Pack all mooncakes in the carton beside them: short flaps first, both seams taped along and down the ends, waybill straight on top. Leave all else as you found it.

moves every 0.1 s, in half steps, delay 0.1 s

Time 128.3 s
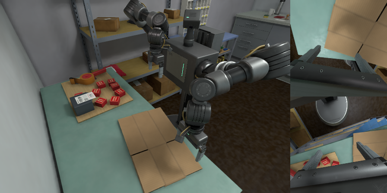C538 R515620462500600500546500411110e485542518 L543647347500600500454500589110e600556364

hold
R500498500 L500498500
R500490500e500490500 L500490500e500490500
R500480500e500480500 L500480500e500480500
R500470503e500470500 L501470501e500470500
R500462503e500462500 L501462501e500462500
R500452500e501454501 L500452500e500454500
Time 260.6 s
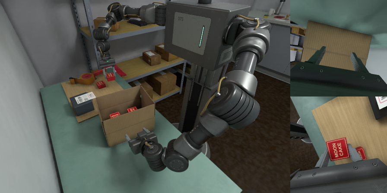C538 R437646493512595472408500462055e448552564 L486650371461541582410500457080e559573332

R527436367500496500500e451468393
R528436368e458468386
R528438368e465466383
R527438367500498500500e472462376
R525438365e480464375
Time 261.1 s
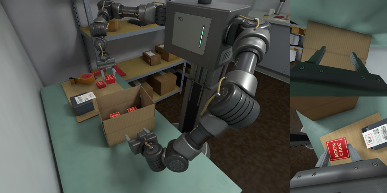C538 R443630460512595472408500460055e437544538 L486650371461541582410500457080e559573332

R527444367499498501500e489464376
R532452367e500466373
R537464363
R538478361
R541490359
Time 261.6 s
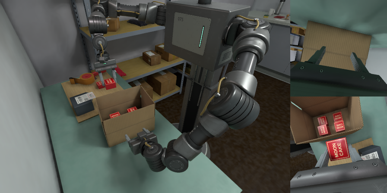C538 R451617427513595472409500459055e436536505 L486650371461541582410500457080e559573332

R544496359
R542508371
R536524391
R521560432
R507598469
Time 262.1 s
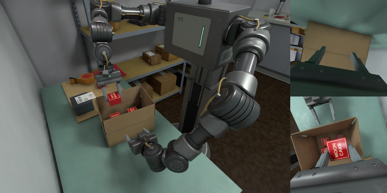C538 R462618394513595472409500459055e445537473 L486650371461541582410500457080e559573332

R499624496
R497628503
R497630506
R500624503
R500596503
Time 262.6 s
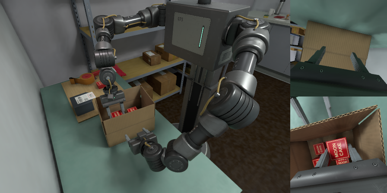C538 R463646390513595472409500459055e448556466 L485650371461541582410500457080e559573332

R499562501500500500516
R497526503
R500510503
hold
hold
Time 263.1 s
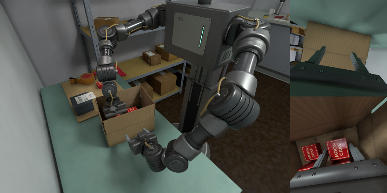C538 R463660390513595472409500459071e450566465 L485650371461541582410500457080e559573332

hold
hold
hold
R500440500
R500382500e481414509
R500344500
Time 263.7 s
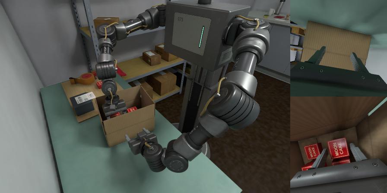C538 R463653390513595472409500459071e449564465 L485650371461541582410500457080e559573332

R501350507
R492366521
R480396546
R461440585
R447476617
